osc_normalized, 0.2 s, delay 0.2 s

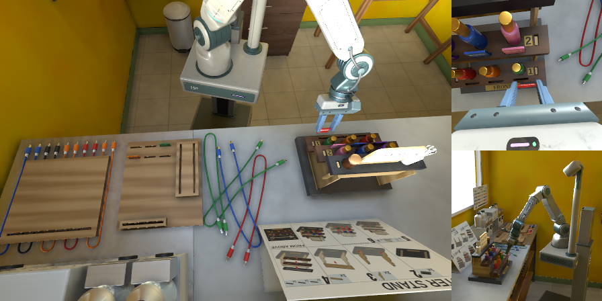R 323 464 133, 33 10 -94, 27 -96 -1, 39. Base. Camera 740 193 740, -39 -8 -92, -21 98 1

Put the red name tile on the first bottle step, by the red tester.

[-0.090, 0.283, 0.014, 0.000, 0.000, 0.000, 0.47, 0.000, 0.000, 0.000]
